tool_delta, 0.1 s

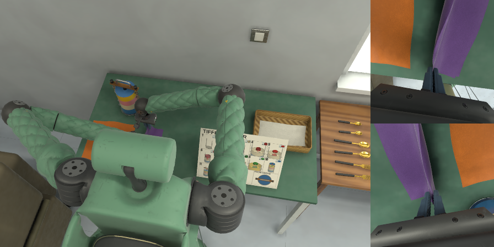R -284 1617 947, -1 100 0, -97 -1 25, 9. L -339 1617 746, 0 100 0, 97 0 -25, 2. Base. Camera 1672, -4 86 51, 100 5 0

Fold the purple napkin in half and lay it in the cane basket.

R500517516500500500498 L499483516500500500503 B500500500
